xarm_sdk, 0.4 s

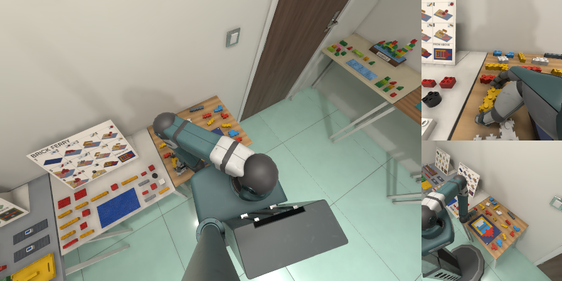R 341 312 22, -3 64 -76, 100 4 -1, 76, tips 15 2 124, 21 92 125, 4 93 125. Base. Camera -2 157 994, 40 -11 -91, -27 -96 0
arm.set_servo_cartesian([341.4, 311.6, 22.0, -179.4, -40.2, 91.8])
arm.set_gripper_position(670)
arm.move_thumb(14.9, 1.5, 124.0)
arm.move_index(20.9, 91.8, 125.2)
arm.move_middle(4.1, 92.5, 125.3)
base.move(0.0, 0.0, 0.0)

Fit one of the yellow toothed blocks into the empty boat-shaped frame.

arm.set_servo_cartesian([341.5, 311.8, 21.8, -179.5, -38.8, 92.6])
arm.set_gripper_position(551)
arm.move_thumb(14.9, 8.5, 124.0)
arm.move_index(20.9, 86.0, 125.2)
arm.move_middle(4.1, 87.6, 125.2)
base.move(0.1, 0.0, 0.0)
